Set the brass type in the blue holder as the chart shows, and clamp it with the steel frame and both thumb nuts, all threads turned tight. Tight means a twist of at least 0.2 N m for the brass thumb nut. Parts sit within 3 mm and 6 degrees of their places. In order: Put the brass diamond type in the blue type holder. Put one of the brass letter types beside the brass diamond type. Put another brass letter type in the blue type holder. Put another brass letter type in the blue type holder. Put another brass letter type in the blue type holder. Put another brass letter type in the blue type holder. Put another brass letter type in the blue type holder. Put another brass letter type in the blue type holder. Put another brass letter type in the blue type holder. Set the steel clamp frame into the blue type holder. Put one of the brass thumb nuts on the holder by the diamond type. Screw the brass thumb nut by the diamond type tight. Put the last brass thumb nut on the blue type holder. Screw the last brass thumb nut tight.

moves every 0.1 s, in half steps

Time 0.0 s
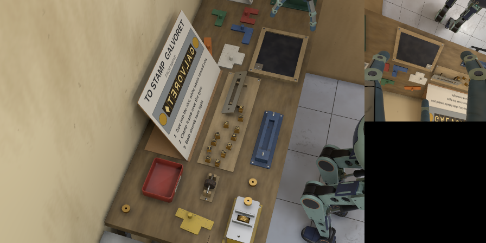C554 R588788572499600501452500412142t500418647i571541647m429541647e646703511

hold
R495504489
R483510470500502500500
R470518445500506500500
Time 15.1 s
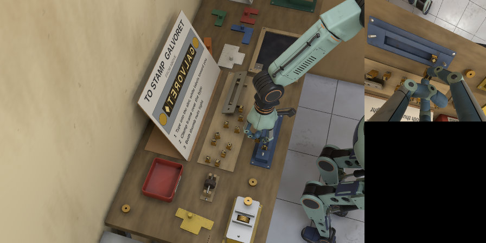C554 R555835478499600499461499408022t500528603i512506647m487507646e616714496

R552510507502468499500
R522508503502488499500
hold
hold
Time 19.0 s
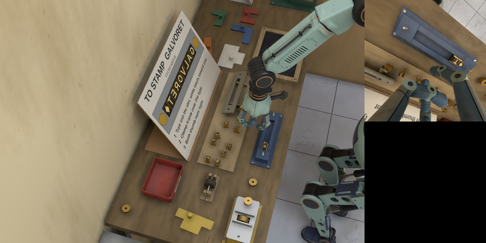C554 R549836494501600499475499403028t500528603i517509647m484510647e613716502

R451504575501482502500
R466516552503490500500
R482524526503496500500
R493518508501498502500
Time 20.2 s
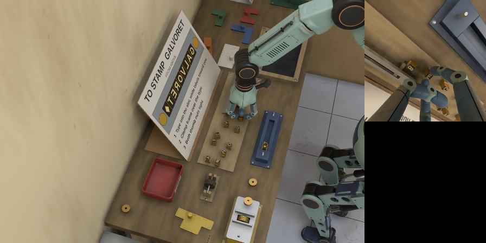C554 R541845508500600500489500401028t500528603i517509647m484510647e605723507

hold
hold
Ri495498500m505497500
hold
Ri496498500
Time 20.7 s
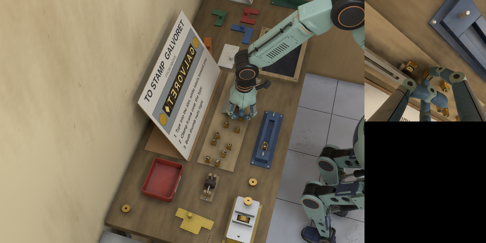C554 R541845507500600500489500401024t500529603i514508647m486508647e605723507

Ri497498500
Ri496498499m503498499
Ri494497498m505498498
Ri493497498m506498498
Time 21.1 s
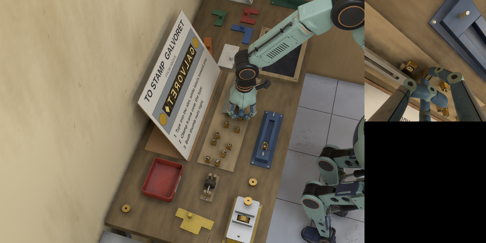C554 R541845507500600500489500401022t500528603i513506647m487506647e605723507

Ri492498497m507499497
Rm508499496
Ri492501496m509500496
hold
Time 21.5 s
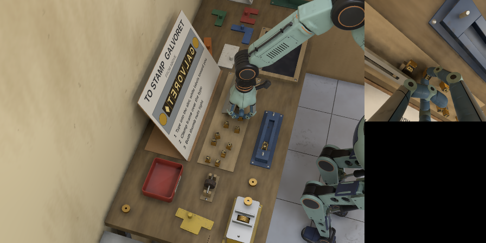C554 R541845507500600500489500401021t500528603i512505647m487506647e605723507

hold
R500482500
R503462498
R514450482500502500500
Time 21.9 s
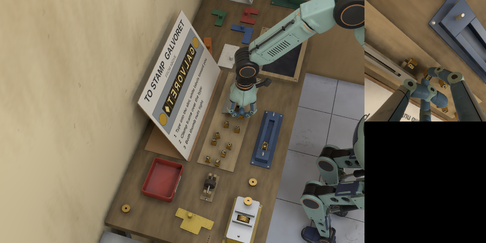C554 R541841507500600500489500401022t500529603i513507647m487507647e607722506

R529452462500504500500
R548470437500508500500
R559490422500510500500
R561498418499510498500
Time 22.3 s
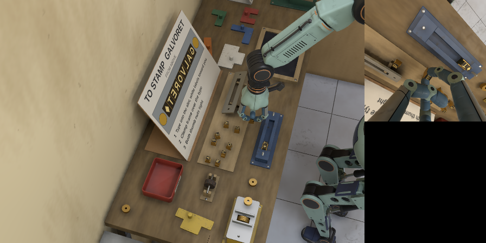C554 R551835495499600500484500401022t500528603i513507647m487507647e616715502

R559500422499508498500
R545506443499506498500
R528510464
R513508483
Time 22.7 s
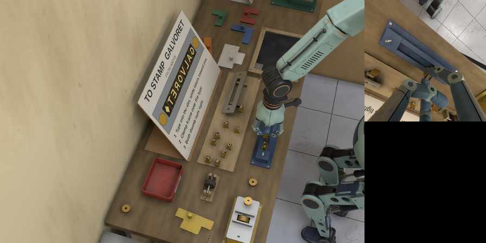C554 R560836482500600500479500402022t500529603i513507647m487507647e620712498

hold
hold
hold
hold
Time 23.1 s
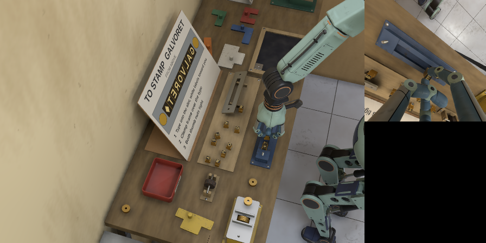C554 R561836482500600500480500402022t500528603i513507647m487507647e620712498

R500504500500506500500
R500508500500512500500
R500512500500514500500
R500510500500512500500
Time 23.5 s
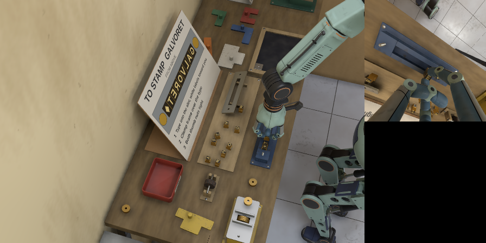C554 R561838482500600500473500404022t500529603i513507647m487507647e619712498

R503510500
R503510500500502500500
R500510500
R500510500
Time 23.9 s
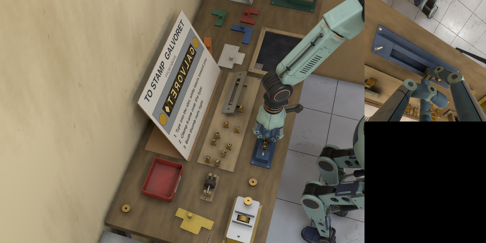C554 R561840482500600500470500405022t500528603i513507647m487507647e618713498

R499510498
R499510498
R498508497
R499506496
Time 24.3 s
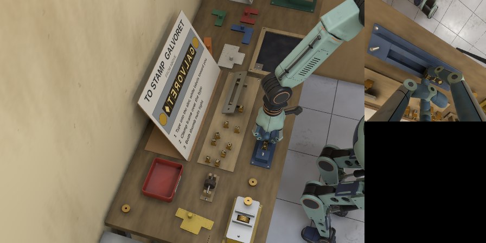C554 R561842481501600500470500405022t500528603i513507647m487507647e616714497

R499504496
hold
hold
Ri504502500m496502500
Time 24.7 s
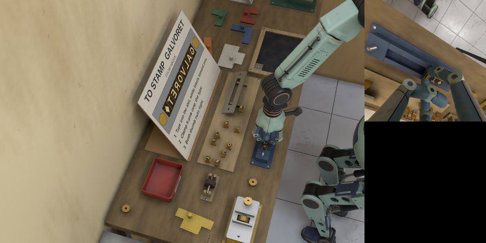C554 R561843481500600500470500405022t500528603i513506647m487507647e616714497

Ri507504500m493504500
Rt500500499i506504499m494504499
Rt500500498i504503500m495503500
Rt500500499i500501500m500500501
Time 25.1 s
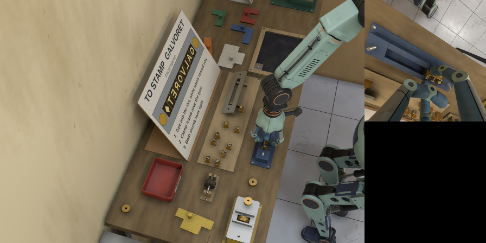C554 R561843481500600500470500405031t500528601i518510646m481511646e616714497

Ri499499501m502499501
Rt500500501i498499500
Rt500500501m502499499
Ri499500500
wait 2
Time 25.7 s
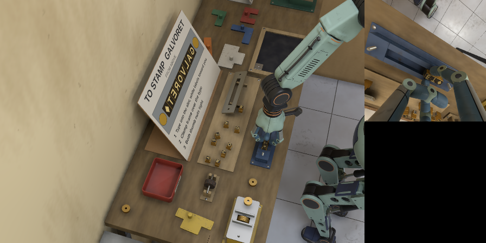C554 R561843481500600500470500405028t500529602i517510647m484509646e616714497

hold
R496480498500498500500
R486460495500490500500
R455466479500462500500
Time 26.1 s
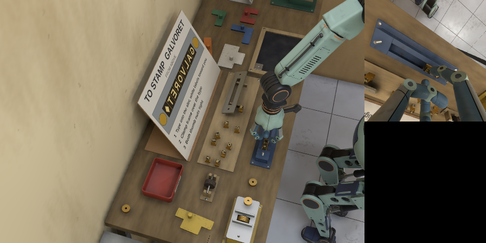C554 R558837480500600500477500403028t500529602i517510647m484509646e618713497

R421486463500432500500
R409498457500414500500
R412500458500404500500
R419500460498402501500
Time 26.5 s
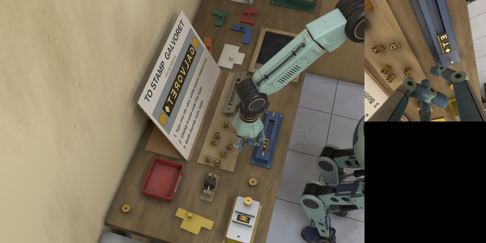C554 R540836471501600500541500409028t500528602i517510647m484510646e607721492

R416500460498402501500
R412502458498408501500
R413504459498418501500
R439516470498446501500
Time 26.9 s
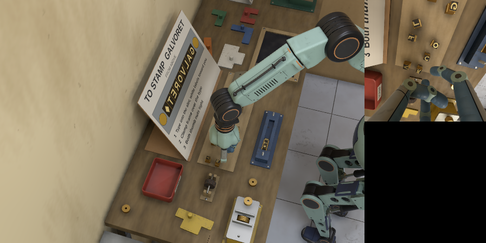C554 R522837462501600500587499451028t500529602i517510647m484510646e596732486

R465526483498474501500
R486518495500490503500
R497506500
hold
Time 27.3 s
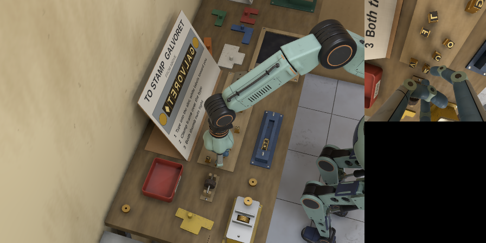C554 R519840460500600500591500458028t500528602i517510647m484510646e592737485

hold
R496512501
R490524503500502500500
R491526501
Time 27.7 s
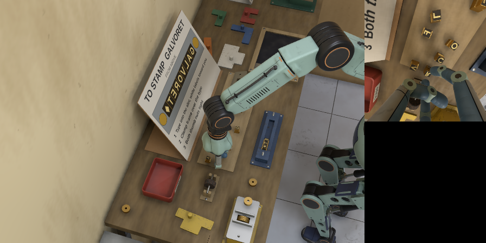C554 R518843461500600500590500457028t500529602i517510647m484510646e591739484

R496520501
R500512500
hold
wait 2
Ri495497500m504497500
